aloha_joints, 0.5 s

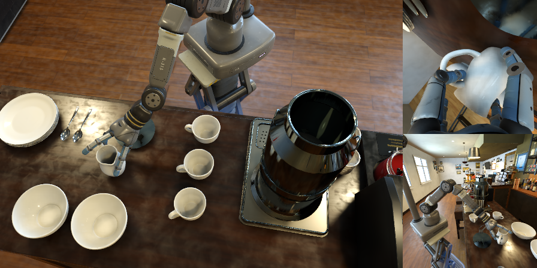R joints 65 43 95 -116 23 46, 198 -566 73, 0 -83 -56, 100 -3 4, 77, tips 0 -18 123, 70 0 123, 0 73 124, -72 0 123. Torso joints 382. Camera 729 -554 938, -42 25 -87, 57 82 -4
[1.128, 0.746, 1.662, -2.025, 0.409, 0.799, 0.61, 0.000, -0.018, 0.123, 0.070, 0.000, 0.123, 0.000, 0.073, 0.124, -0.072, 0.000, 0.123, 0.382]

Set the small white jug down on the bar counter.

[1.095, 0.625, 1.804, -2.024, 0.438, 0.825, 0.60, 0.000, -0.017, 0.122, 0.070, 0.000, 0.123, 0.000, 0.072, 0.125, -0.072, 0.000, 0.123, 0.382]
